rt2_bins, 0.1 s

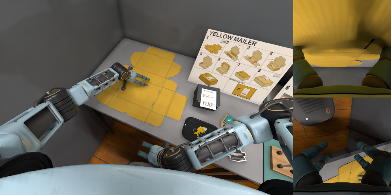R 206 0 853, 21 36 -91, 26 87 41, 63, tips 19 -40 124, 19 40 124, -19 40 124, -19 -40 124. L 652 139 809, 54 -18 -82, 32 95 0, 112, tips 17 93 114, 19 -93 114, -19 -95 113, -19 95 113. Base. Head 6 59. Camera 119 6 1469, 51 5 -86, 10 -99 0

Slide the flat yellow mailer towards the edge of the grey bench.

0 128 128 128 128 128 128 111 128 128 128 128 128 128 128 128 128 128 128 128 118 131 127 132 136 128 0 128 128 128 128 128 128 128 128 128 128 128 128 128 128 128 128 128
